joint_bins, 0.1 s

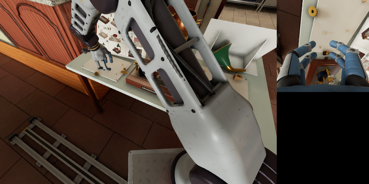R joints -37 48 81 -22 49 62, 888 352 83, 23 -19 -96, 95 -16 26, 36, tips 19 -26 147, 18 26 146, -18 26 146, -18 -26 147. Torso joints 339. Base. Head -3 53. Camera 310 187 554, 61 -3 -79, -4 -100 0

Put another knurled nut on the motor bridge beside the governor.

125 131 124 123 130 109 73 128 128 128 128 128 128 128 128 128 128 128 128 128 128 128 128 128 128
